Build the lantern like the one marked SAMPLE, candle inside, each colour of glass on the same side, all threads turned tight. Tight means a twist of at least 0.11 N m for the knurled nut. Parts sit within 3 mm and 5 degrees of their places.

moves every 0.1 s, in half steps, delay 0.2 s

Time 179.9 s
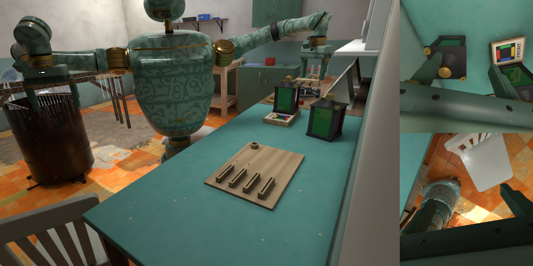C524 R385546420500600500401500484110e340512472 L620549490501600500454500589080e598501559

hold
hold
hold
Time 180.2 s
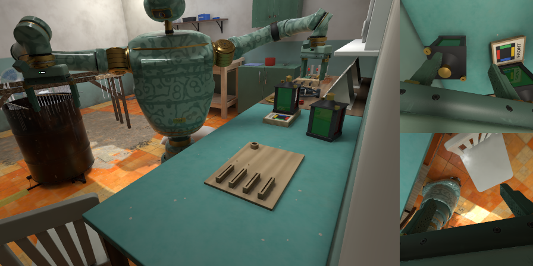C524 R385546420500600500401500484110e340512472 L620549490501600500454500589080e598501559

done
